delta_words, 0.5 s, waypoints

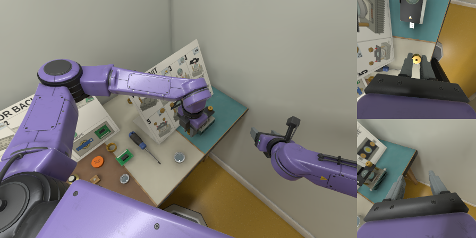R 318 535 298, 14 64 75, 98 0 -19, 62. L 45 544 313, 0 100 -1, 69 0 -73, 23. Base. Head 18 56. Camera 677, 0 83 56, 100 0 0

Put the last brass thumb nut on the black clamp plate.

R right 0 L right 40 down 13 away 79 tipaway 1 ccw 63 close 9 B500500500
